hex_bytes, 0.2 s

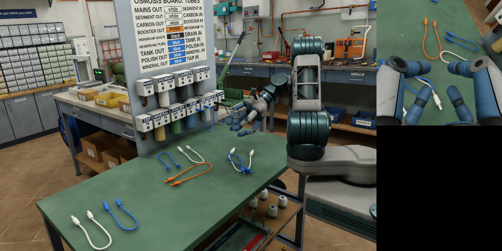R 161 406 1051, -77 57 -29, -12 31 94, 45, tips 0 -32 157, 32 0 158, 0 33 157, -32 0 157. Base. Camera 538, -3 34 94, 100 8 0

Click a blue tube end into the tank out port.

7636FD8D79FF5BB6A6B75800800800800800800800800800800800800800800800
